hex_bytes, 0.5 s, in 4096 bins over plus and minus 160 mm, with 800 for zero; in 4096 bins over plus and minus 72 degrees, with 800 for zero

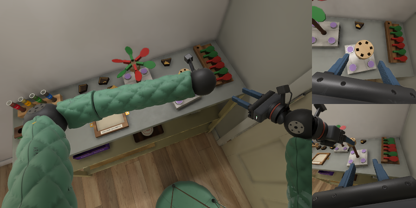R 292 593 296, -53 47 71, 80 0 60, 47. L 106 635 401, -7 82 57, 99 0 12, 78. Base. Camera 1696, -5 91 41, 100 5 0

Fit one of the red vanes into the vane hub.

7FA80D7FA800800800934745B1B89A9565DB4E3497800800800
